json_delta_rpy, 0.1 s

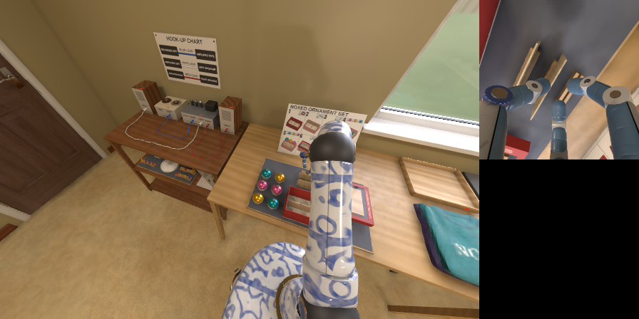R 616 28 106, 0 12 -99, 100 0 0, 23, tips 0 -20 146, 17 10 146, -17 10 146. Base. Camera 13 179 760, 61 24 -75, 36 -93 0

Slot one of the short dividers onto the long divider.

{"arm": {"position": {"x": 0.2, "y": -0.4, "z": -4.1}, "grip": 0.17}}
